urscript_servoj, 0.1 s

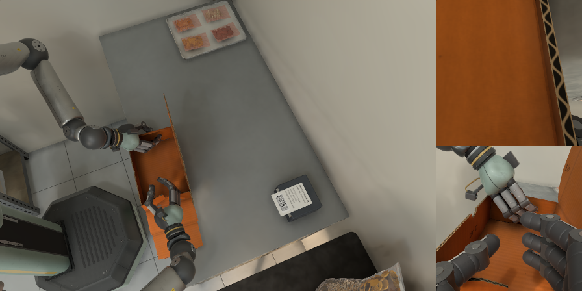R joints 30 44 -53 79 -49 47 92, 474 -86 854, -2 99 -10, 97 4 23, 22, tips 0 -19 144, 23 20 146, 0 21 146, -23 21 146. L joints 39 38 -95 114 44 -73 -46, 519 110 808, 74 2 -67, 7 99 11, 3, tips 0 12 143, 23 -10 143, 0 -9 145, -23 -7 143. Torso joints 748. Base. Camera 546 -430 1929, 14 35 -93, 92 -39 0
servoj([0.5203, 0.7709, -0.9263, 1.3737, -0.8631, 0.8278, 1.6039]) # right
rq_move(210) # right
set_thumb([0.000, -0.019, 0.144]) # right
set_index([0.023, 0.020, 0.146]) # right
set_middle([0.000, 0.021, 0.146]) # right
set_ring([-0.023, 0.021, 0.146]) # right
servoj([0.6863, 0.6705, -1.6559, 1.9932, 0.7617, -1.2784, -0.8016]) # left
rq_move(249) # left
set_thumb([0.000, 0.012, 0.143]) # left
set_index([0.023, -0.010, 0.143]) # left
set_middle([0.000, -0.009, 0.145]) # left
set_ring([-0.023, -0.007, 0.143]) # left
set_torso([0.748])
set_base([0.000, 0.000, 0.0000])

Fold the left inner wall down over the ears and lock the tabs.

servoj([0.5158, 0.7682, -0.9289, 1.3662, -0.8591, 0.8345, 1.5943]) # right
rq_move(205) # right
set_thumb([0.000, -0.022, 0.144]) # right
servoj([0.6673, 0.6564, -1.6520, 1.9486, 0.7391, -1.2660, -0.7939]) # left
rq_move(255) # left
set_thumb([0.000, 0.009, 0.141]) # left
set_index([0.023, -0.008, 0.143]) # left
set_middle([0.000, -0.006, 0.144]) # left
set_ring([-0.023, -0.006, 0.143]) # left
set_torso([0.746])
set_base([0.000, 0.000, -0.0003])
